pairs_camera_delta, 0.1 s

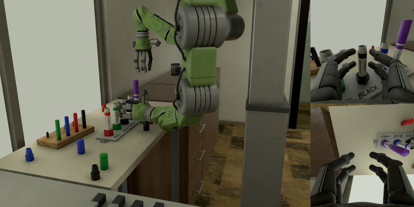R -56 -173 1420, 2 97 25, -33 25 -91, 35, tips 18 -26 147, 18 26 146, -18 26 146, -18 -26 146. L -131 15 1200, -73 -16 67, 69 -17 71, 31, tips 19 24 147, 18 -23 147, -18 -23 147, -18 24 147. Base. Camera 398, -2 -97 -25

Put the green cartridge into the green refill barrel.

R: position x=+0 y=+0 z=+0 grip=+1 thumb thumb_x=+0 thumb_y=+0 thumb_z=+1 index index_x=+0 index_y=+1 index_z=+1 middle middle_x=+0 middle_y=+1 middle_z=+1 ring ring_x=+0 ring_y=-1 ring_z=+1 | L: position x=+7 y=-5 z=-8 grip=+1 thumb thumb_x=+0 thumb_y=+0 thumb_z=+0 index index_x=+0 index_y=-1 index_z=+0 middle middle_x=+0 middle_y=+0 middle_z=+0 ring ring_x=+0 ring_y=+0 ring_z=+0 | base forward=+0 left=+0 turn_left=+0.0
